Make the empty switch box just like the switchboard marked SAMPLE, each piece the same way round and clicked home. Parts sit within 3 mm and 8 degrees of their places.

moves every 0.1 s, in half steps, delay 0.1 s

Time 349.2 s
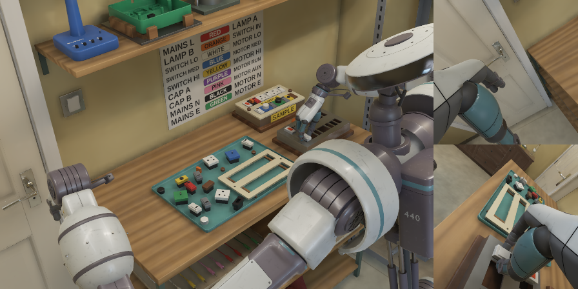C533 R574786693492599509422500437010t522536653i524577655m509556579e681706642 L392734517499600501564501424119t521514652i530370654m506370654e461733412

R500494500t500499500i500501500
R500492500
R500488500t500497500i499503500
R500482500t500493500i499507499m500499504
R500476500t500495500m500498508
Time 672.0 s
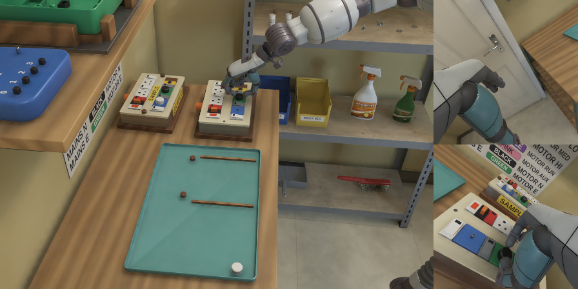C539 R521716587495600503401495512013t524534633i526578636m509556578e655622600 L536664301499600500599501487119t521514652i530370654m506370654e652674276

R500480500t500494500i499508500m500498508
R500470500i499507500m500498509
R500474500t500498500m500499509
Rm500500506
Rm499501504
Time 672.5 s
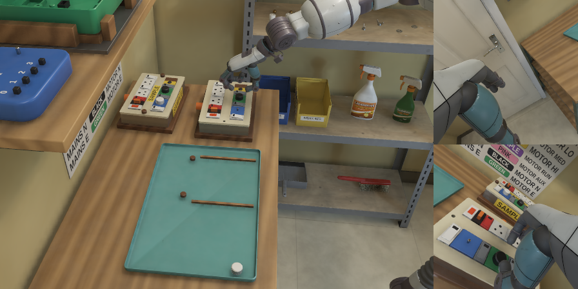C539 R522711587495600503401495512021t524529633i525587636m509554591e657620600 L536664301499600500599500487119t521514652i530370654m506370654e652674276

Rm499501502
Rm500500502
hold
R500498488500496500500t500499500i500501499
R500496468502486500500e494492500
R498496440502474498500i500501500
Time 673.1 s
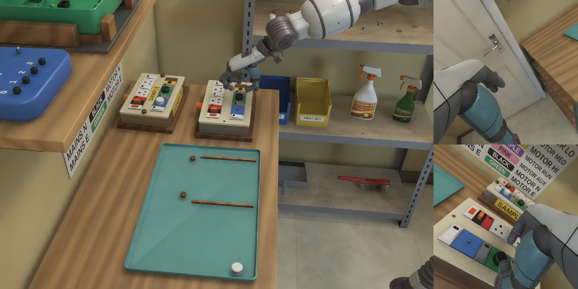C539 R521711585495600503401495510022t524528633i525587635m509554593e656620600 L536664301499600500599500487119t521514652i530370654m506370654e652674276

R496496418500464498500
R494498396500454496500
R493498384500448496500
R493498374500444496500
R495500372500444496500e448508488
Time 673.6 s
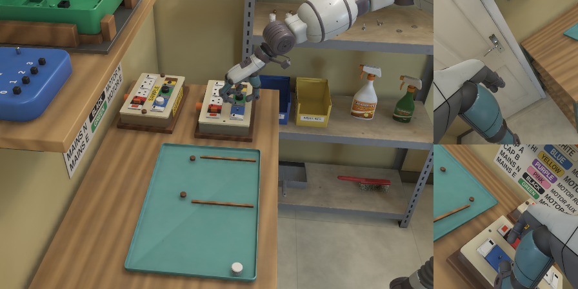C539 R520710558497600503405498469023t524528633i525588635m509554593e649621599 L536664301500600499599500487119t521514652i530370654m506370654e652674276

R495500372498442496500e440510486
R493500372498442496500e434514482
R493502370498444496500e428520476
R491498370498444498500e424520470
R495500372498442496500e418522466
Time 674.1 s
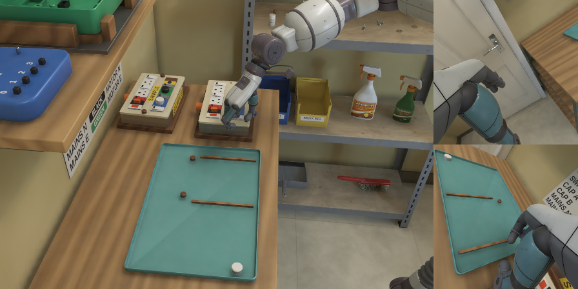C539 R518710525497600502432500427023t524528633i525588635m509554593e632625594 L536664301499600499599501487119t521514652i530370654m506370654e652674276

R495504372498442496500e412526460
R493502372498444496500e408528454
R491498372498444498500e406526446
R495504372498444496500e404528436
R495504372498444496500e402528428
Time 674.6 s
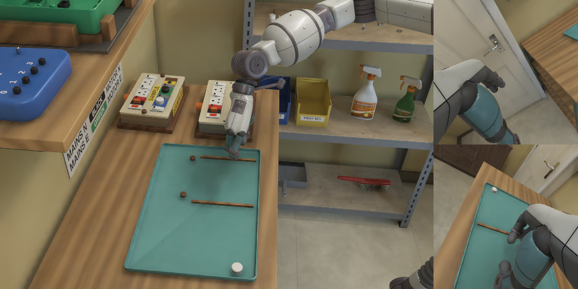C539 R517711496499600501471500404023t524528633i525588635m509554593e609631581 L536664301500600499599500487119t521514652i530370654m506370654e652674276

R493502372498444498500e402526420
R493506372498444498500e402526412
R493504372498444498500e402524404
R495504372498444498500e405522394
R495506372500444498500e409520384
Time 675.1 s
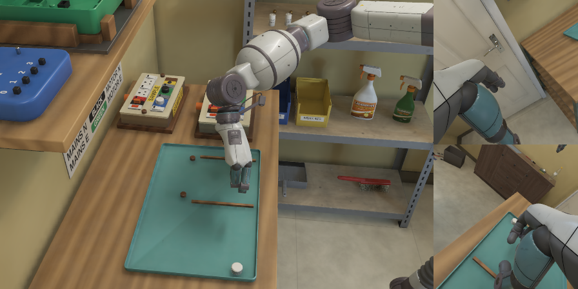C539 R515712460501600499526498403023t524528633i525588635m509554593e584638559 L536664301500600499599500487119t521514652i530370654m506370654e652674276

R493506372500444500500e413516374
R495514372498444500500e419518366
R495516374498444500500e427516360
R493518382498448500500e439514360
R496526396498456500500e451514368
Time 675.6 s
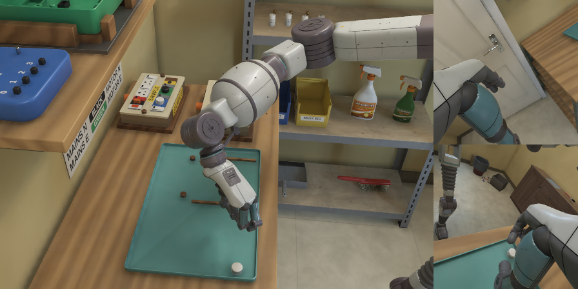C539 R514714431503600498565497424023t524528633i525588635m509554593e564642525 L536664301500600499599500487119t521514652i530370654m506370654e652674276

R498538422500466500500
R498544450500478500500
R500544476500490500500
R500534492500496502500
R498520500
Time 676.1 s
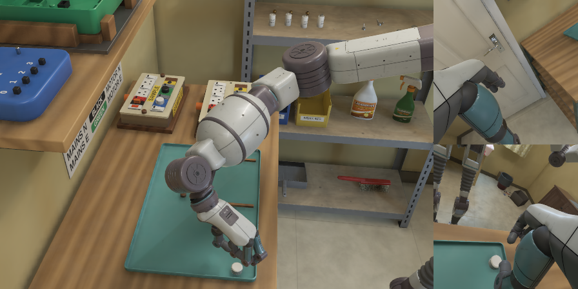C539 R513724416504600497580495441023t524528633i525588635m509554593e560647507 L536664300500600500599500487119t521514652i530370654m506370654e652674276

R500510502
hold
hold
hold
R500512500
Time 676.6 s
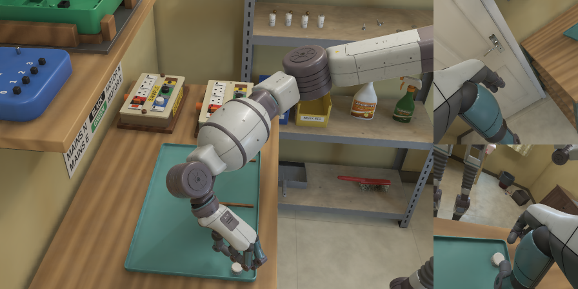C539 R513726416503600497581496441023t524528633i525588635m509554593e560648507 L536664301499600500599500487119t521514652i530370654m506370654e652674276

R500526500
R500536500e502512490
R500534500
R498526500
R502518498
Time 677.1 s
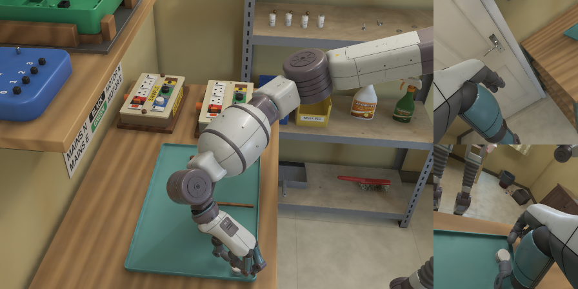C539 R513733416503600497581496441023t524528633i525588635m509554593e561651505 L536664301499600500599500487119t521514652i530370654m506370654e652674276

R500508500
R500502500
hold
hold
Rt500504500i500496500
Rt501505500i501495500
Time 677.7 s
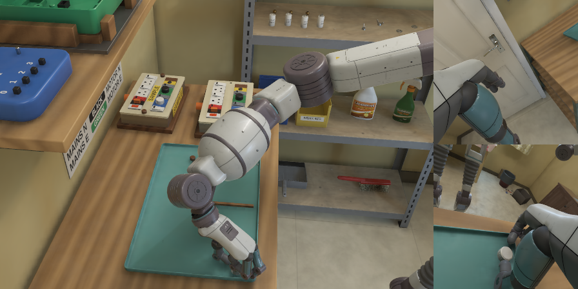C539 R513734416503600497581496441022t524528633i525588635m509554593e561652504 L536664301499600500599500487119t521514652i530370654m506370654e652674276

Ri501495500
Rt500503500i501495500
Ri501495500
Rt499502500i500495500
Rt500503500i500495500
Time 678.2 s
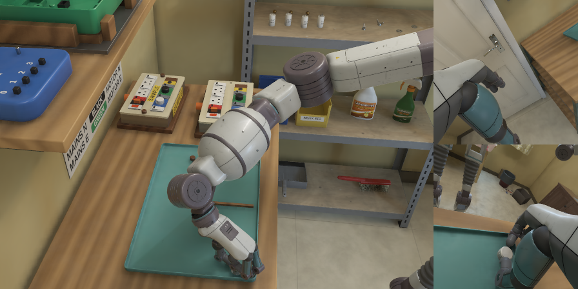C539 R513734416503600497581496441012t524534633i527579635m509554593e561652504 L536664301499600500599500487119t521514652i530370654m506370654e652674276

Rt500503500i500495500
Rt500499500i500499500
Rt501502498i501497498m500500498
Rm500500497
Rt501504499i501496499m500500496
